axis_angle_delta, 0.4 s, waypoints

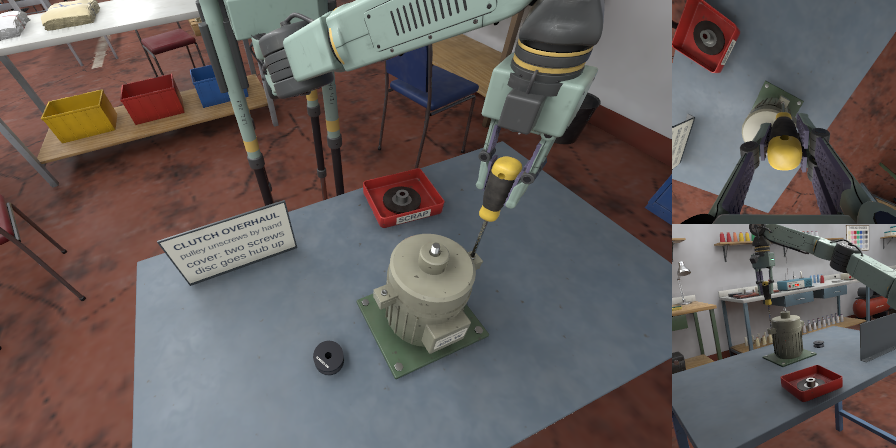R 820 168 328, 1 0 -100, 86 52 0, 31. Base. Camera 1074 -124 628, -66 16 -74, 32 95 -8

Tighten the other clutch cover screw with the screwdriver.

position: 0.0 -0.2 -0.4; rotation: 0.01 0.01 -1.00 53.3; gripper: 2.2
